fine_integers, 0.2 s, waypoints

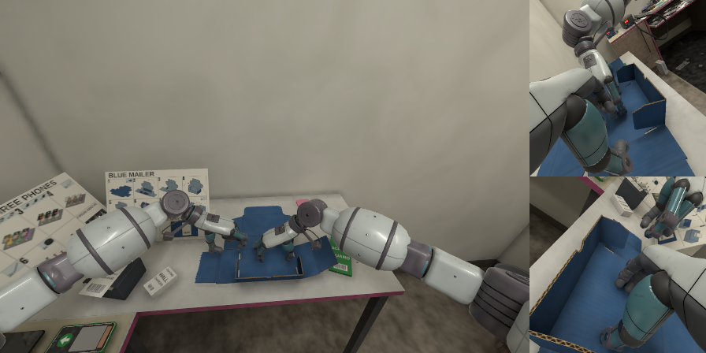R 678 -44 23, 8 1 -100, 4 100 1, 78, tips 22 7 153, 30 104 154, 6 105 154. L 665 114 87, 0 -23 -97, -4 97 -23, 33, tips 24 -21 137, 24 -95 139, 8 -55 93. Base. Head -1 31. Camera 185 -2 675, 86 -1 -51, -1 -100 0
67845,-4437,2304,605,30590,175,7756,2190,701,15287,2996,10445,15449,565,10548,15429,66523,11447,8738,554,-31113,3652,3299,2382,-2124,13735,2357,-9473,13894,835,-5453,9333,0,0,0,-121,5437

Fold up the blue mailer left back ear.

67857,-4704,-345,615,30596,-275,7928,2139,950,15387,3058,11145,15522,571,10582,15405,71677,13211,7360,716,-31270,1929,3268,2394,-2127,13736,2383,-9462,13883,837,-5461,9333,-8,12,5,-121,5437
